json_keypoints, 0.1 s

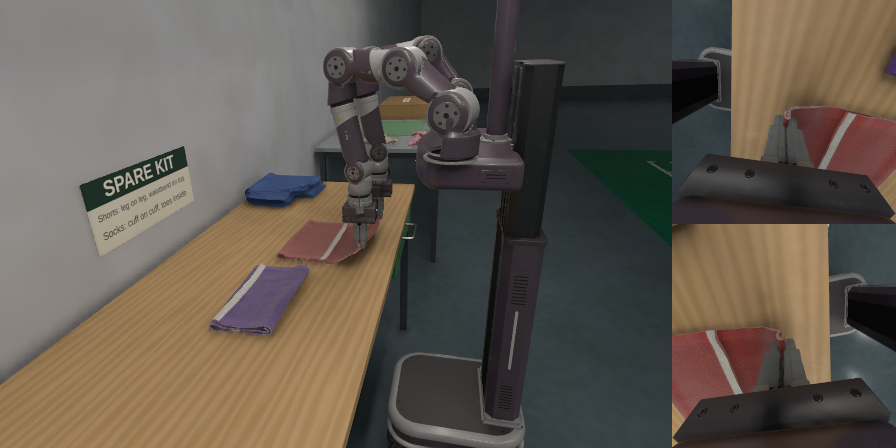R 290 -120 864, 0 0 -100, -100 0 0, 9. L 304 123 867, 0 0 -100, 100 1 0, 5. Base. Camera 73 1249 1401, 24 -89 -38, -97 -24 -5
{"right": {"points": [290.0, -120.0, 984.4, 304.2, -120.4, 864.4, 275.6, -120.5, 864.4]}, "left": {"points": [303.6, 123.2, 986.8, 316.6, 123.0, 866.8, 291.1, 122.8, 866.8]}, "base": [0.0, 0.0, 0.000]}

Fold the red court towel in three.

{"right": {"points": [310.6, -119.3, 1002.8, 321.0, -120.8, 882.5, 292.8, -120.8, 883.4]}, "left": {"points": [323.9, 121.1, 1005.2, 331.9, 122.2, 884.8, 307.6, 122.0, 885.7]}}
